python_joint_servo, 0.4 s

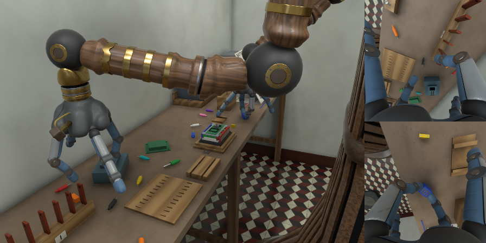R joints 96 53 -140 101 33 -58 93, 378 -388 26, 7 0 -100, 60 -80 4, 23, tips 0 -21 178, 130 0 170, 0 21 177, -131 0 168. L joints 12 3 11 101 0 -103 -134, 523 419 159, 1 0 -100, 36 93 0, 71, tips 0 45 179, 146 0 158, 0 -45 179, -144 0 160. Torso joints 634. Base. Camera 34 820 513, 46 -80 -39, -88 -47 -5
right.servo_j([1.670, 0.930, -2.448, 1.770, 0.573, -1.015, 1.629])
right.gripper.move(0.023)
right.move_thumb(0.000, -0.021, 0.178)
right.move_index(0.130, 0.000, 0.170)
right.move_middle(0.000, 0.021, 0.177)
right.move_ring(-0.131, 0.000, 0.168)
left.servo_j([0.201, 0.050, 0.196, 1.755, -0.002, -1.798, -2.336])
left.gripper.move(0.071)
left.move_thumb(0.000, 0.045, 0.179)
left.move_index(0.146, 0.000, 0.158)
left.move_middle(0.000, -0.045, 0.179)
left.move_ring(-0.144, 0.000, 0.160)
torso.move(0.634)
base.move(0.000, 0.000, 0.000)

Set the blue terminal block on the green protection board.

right.servo_j([1.678, 0.949, -2.441, 1.814, 0.578, -1.041, 1.636])
right.gripper.move(0.008)
right.move_thumb(0.000, -0.012, 0.172)
right.move_index(0.124, 0.000, 0.173)
right.move_middle(0.000, 0.007, 0.169)
right.move_ring(-0.121, 0.000, 0.174)
left.move_middle(0.000, -0.046, 0.179)
left.move_ring(-0.147, 0.000, 0.156)
